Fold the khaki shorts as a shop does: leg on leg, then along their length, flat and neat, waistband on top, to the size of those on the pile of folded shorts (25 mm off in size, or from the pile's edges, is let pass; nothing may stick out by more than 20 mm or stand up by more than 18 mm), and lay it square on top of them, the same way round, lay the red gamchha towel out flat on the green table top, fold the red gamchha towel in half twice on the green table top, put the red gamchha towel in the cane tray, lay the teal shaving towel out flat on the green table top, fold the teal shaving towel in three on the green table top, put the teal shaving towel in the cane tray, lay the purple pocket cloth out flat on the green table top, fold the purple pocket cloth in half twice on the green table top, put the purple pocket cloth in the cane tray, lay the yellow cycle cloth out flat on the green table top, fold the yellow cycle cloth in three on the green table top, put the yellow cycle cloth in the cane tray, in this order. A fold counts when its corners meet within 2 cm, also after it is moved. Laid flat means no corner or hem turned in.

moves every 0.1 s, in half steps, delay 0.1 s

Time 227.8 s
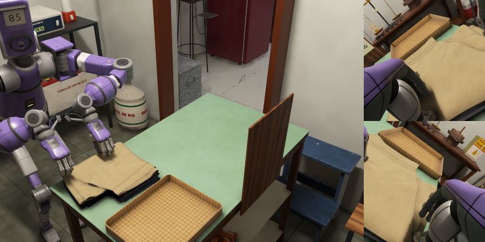C533 R380720510504600496571494430027t515526624i522568625m504568625r487569622e293700508 L409725540504600496428505569027t516474624i521432625m504432625r487431622e426670626

L500516500t499500500
L500516500t499501501
hold
L500506502
Lt499502501
hold
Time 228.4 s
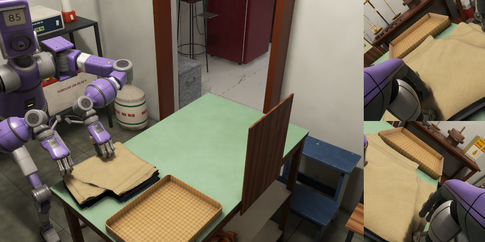C533 R380720510504600496571494430027t515526624i522568625m504568625r487569622e293700508 L409727540504600496428506569027t515473625i521432625m504432625r487431622e425671626

L500504502
R500498500 L500494502t499502500
R500494500 L500482502
R500486500 L500466500t499502500e502476500
R498482500 L500454500498500498500
R492478502496498494500 L496450508494500494500t500499500
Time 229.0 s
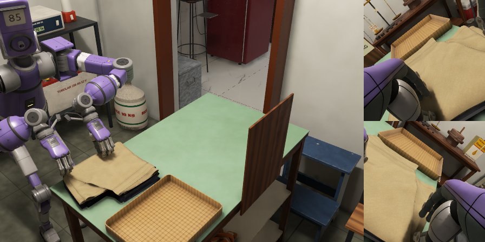C533 R380717510504600496571494430027t515526624i522568625m504568625r487569622e293699508 L409721540504600496428506569028t515475625i521432625m504432625r487431622e426667626

R482476505489500491500 L491452517491500490500
R468470508487500489500 L486456527489500487500
R459468510489500489500 L482460535489500487500
R459472510491500490500 L484468535491500490500
R468478508494500492500 L488478527494500494500e503486518
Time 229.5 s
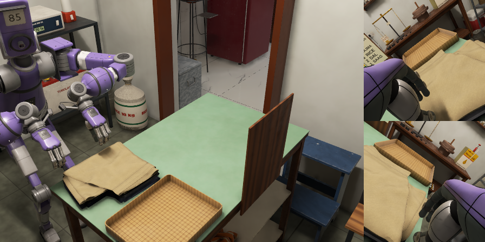C533 R372710512513598487570481432027t515526624i522568625m504568625r487569622e285697506 L406710546513598487429519568027t515474625i521432625m504432625r487431622e427664631

R482488503 L493490514498500496500
hold
L500502500500500500500
hold
hold
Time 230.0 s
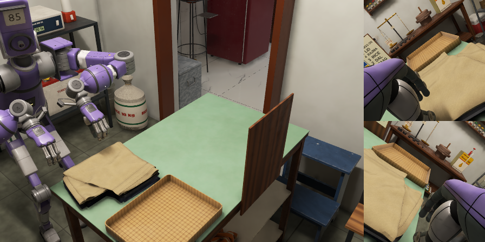C533 R370709512515598486570479432027t515526624i522568625m504568625r487569622e283697506 L405709548515598485430521568027t515474625i521432625m504432625r487431622e427663632

hold
B500501500
B500504500
B500507500
B499509501
B499511501
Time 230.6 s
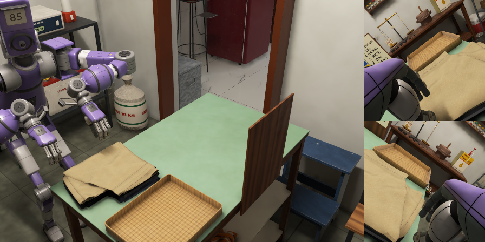C533 R372709514515598486570480432027t515526624i522568625m504568625r487569622e285697508 L407709550515598485430521568027t515474625i521432625m504432625r487431622e429663634

B499514501
B499517501
B499519501
B499521501
R500500500 B499523501
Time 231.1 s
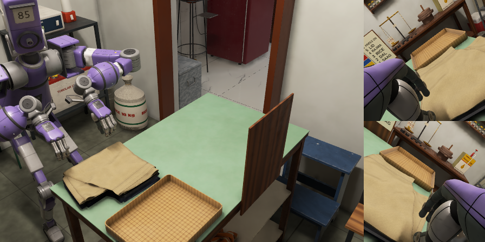C533 R378709521515598486571479432027t515526624i522568625m504568625r487569622e291697514 L413709557515598485429521568027t515474625i521432625m504432625r487431622e435663641

B498526501
B498528501
B498530502
B498532502
B498534502
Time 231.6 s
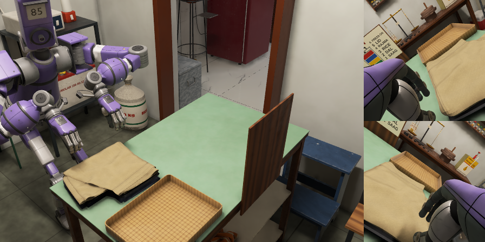C533 R388709532515598486571479433027t515526624i522568625m504568625r487569622e301697526 L422709569515598485429521567027t515474625i521432625m504432625r487431622e444663653

B498535502
B498536502
B498537502
B498539502
B498540502
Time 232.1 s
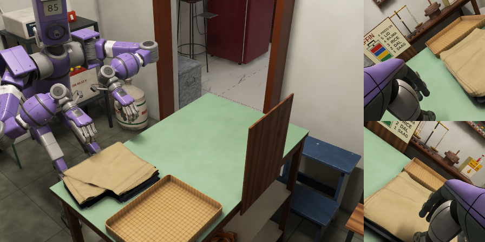C533 R401709548515598486571479433027t515526624i522568625m504568625r487569622e314697540 L435709584515598486429521567027t515474625i521432625m504432625r487431622e456663669

B497541502
B497541502
B497541502
B498542502
B498542502
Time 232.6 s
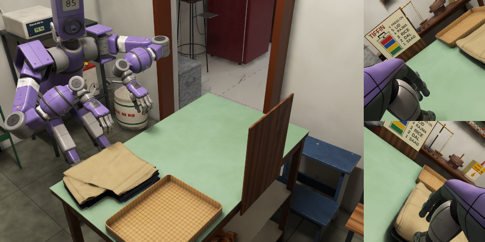C533 R415709565515598486572479434027t515526624i522568625m504568625r487569622e328697557 L449709602515598486428521566027t515474625i521432625m504432625r487431622e470663686

B497543503
B497542503
B497541502
B498541502
B498540502
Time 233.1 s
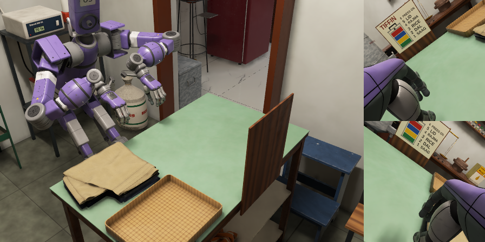C533 R430709582515598486572479434027t515526624i522568625m504568625r487569622e343697573 L464709620515598486428521566027t515474625i521432625m504432625r487431622e483663704

B498540502
B497539502
B497538502
B498536502
B498535502
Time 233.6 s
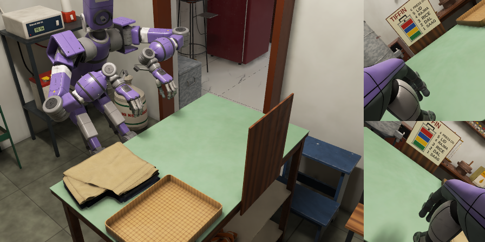C533 R443708599515598486573479435027t515526624i522568625m504568625r487569622e356697589 L476709636516598486427521565027t515474625i521432625m504432625r487431622e495663721

B498534502
B498532502
B498530501
B498528501
B499525501
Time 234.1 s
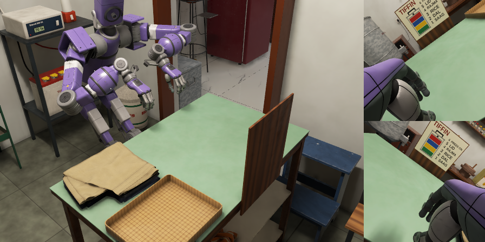C533 R454709612515598486573479435027t515526624i522568625m504568625r487569622e367697602 L487709649516598486427521565027t515474625i521432625m504432625r487431622e505663734

B499523502
B499521501
B499519501
B499516501
B499514501
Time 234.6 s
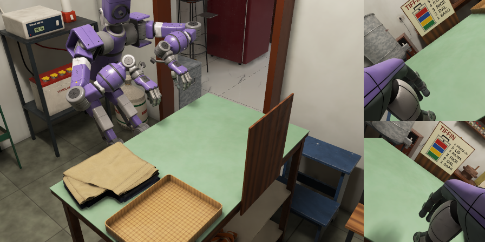C533 R461708621515598486574479435027t515526624i522568625m504568625r487569622e374697610 L494709658516598486426521564027t515474625i521432625m504432625r487431622e512663743

B499512501
B499509500
B500506500
B500504500
L500500498
